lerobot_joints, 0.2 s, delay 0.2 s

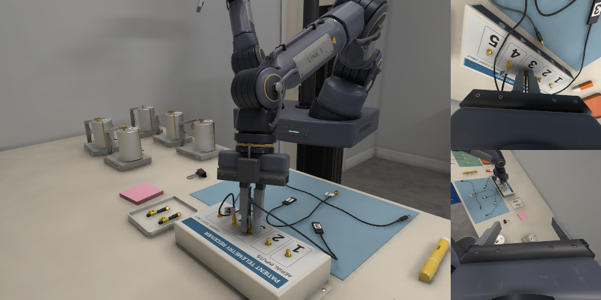R joints -20 -24 -8 107 1 52 121, 388 -205 471, 68 43 -59, 71 -58 40, 110. L joints 9 65 12 50 -43 55 35, 704 270 56, 24 10 -97, -36 93 0, 8. Torso joints 521. Camera 1085 553 346, -72 -62 -32, -65 76 -4
{"right_j1.pos": -20.0, "right_j2.pos": -23.8, "right_j3.pos": -7.7, "right_j4.pos": 106.7, "right_j5.pos": 0.7, "right_j6.pos": 51.9, "right_j7.pos": 121.1, "right_grip.pos": 100, "left_j1.pos": 9.2, "left_j2.pos": 64.9, "left_j3.pos": 12.3, "left_j4.pos": 49.7, "left_j5.pos": -43.2, "left_j6.pos": 55.4, "left_j7.pos": 35.0, "left_grip.pos": 7, "t1.pos": 521.3}

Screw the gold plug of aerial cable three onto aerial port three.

{"right_j1.pos": -20.0, "right_j2.pos": -23.8, "right_j3.pos": -7.7, "right_j4.pos": 106.7, "right_j5.pos": 0.6, "right_j6.pos": 51.9, "right_j7.pos": 121.1, "right_grip.pos": 100, "left_j1.pos": 17.6, "left_j2.pos": 66.2, "left_j3.pos": 25.3, "left_j4.pos": 46.8, "left_j5.pos": -41.5, "left_j6.pos": 58.3, "left_j7.pos": -14.8, "left_grip.pos": 6, "t1.pos": 521.3}
